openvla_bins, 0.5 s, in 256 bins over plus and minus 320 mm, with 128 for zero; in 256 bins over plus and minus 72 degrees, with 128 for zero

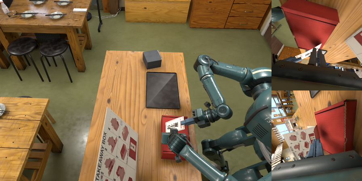R 246 168 1075, -81 33 48, 58 55 60, 0. L 178 223 1049, 5 3 100, -100 -6 5, 6. Base. Camera 1940, 0 -64 -77

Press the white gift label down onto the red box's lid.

135 140 141 128 128 128 9 130 116 148 128 128 128 18 128 128 128
